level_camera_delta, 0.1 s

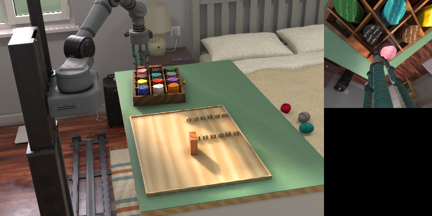R -150 779 2118, -1 100 6, 5 6 -100, 43. Base. Camera 861, -2 44 90, 100 5 0

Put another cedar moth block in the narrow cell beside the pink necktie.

R500500500500500500509
